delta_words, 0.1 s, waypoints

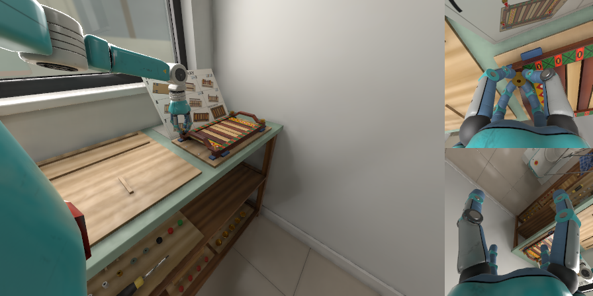R 291 -63 144, 0 100 0, -74 0 67, 126, tips 0 -73 123, 72 0 123, 0 72 123, -72 0 123. L -170 269 580, -1 100 -1, 28 1 96, 17, tips 0 16 122, 16 0 122, 0 -14 123, -14 0 123. Base. Head 42 32. Camera 331, 0 53 85, 100 0 0

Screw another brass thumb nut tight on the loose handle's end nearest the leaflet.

R near 1 tipaway 0 L left 2 up 1 near 1 cw 41 close 15t501484492i478505487m503516491r519506489 B501500500 E495498
